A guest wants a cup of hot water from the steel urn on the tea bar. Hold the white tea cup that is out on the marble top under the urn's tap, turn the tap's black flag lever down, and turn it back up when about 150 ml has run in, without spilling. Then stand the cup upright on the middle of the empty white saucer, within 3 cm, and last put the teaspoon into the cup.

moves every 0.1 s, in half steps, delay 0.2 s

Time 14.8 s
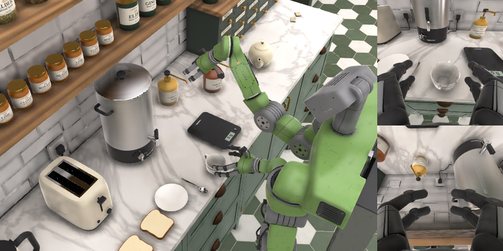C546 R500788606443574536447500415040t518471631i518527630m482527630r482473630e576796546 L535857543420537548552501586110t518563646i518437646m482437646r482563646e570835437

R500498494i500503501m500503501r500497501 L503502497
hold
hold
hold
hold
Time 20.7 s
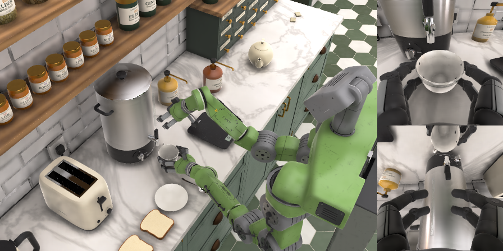C546 R474819566444575536446500416040t518472631i518528631m482528631r482472631e571813523 L476870559439534572576500564081t518548646i518451647m482458646r482541647e553833448

R469542506 L486502506
R476534513
R483526511 L501496499
R490516507
R496506504
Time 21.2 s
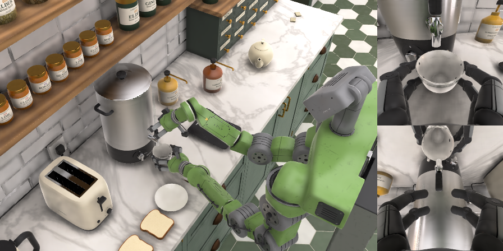C546 R464830565444575536446500416040t518472631i518528631m482528631r482472631e568815522 L470871562440534572577500564081t518548646i518451647m482458646r482541647e549830453

hold
hold
Li500545490m500544486r500458487
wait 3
L503498500
R503498500
hold
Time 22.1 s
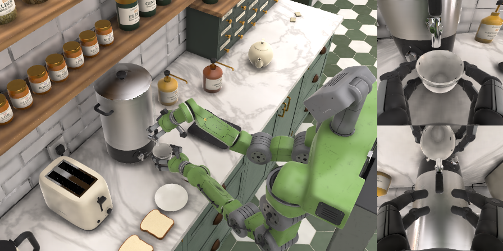C546 R463832566443574536447500415040t518472631i518528631m482528631r482472631e567815522 L470871562440534572577500564081t518548646i518451647m482458646r482541647e549830453

hold
hold
R496506501t500506500i500495500m500495500r500505500 L500496500
R490516507 L497496500
R486522511t500505500i500495500m500495500r500505500 L496498501
R484522513t500500499i500497499m500497499r500503499 L496498501
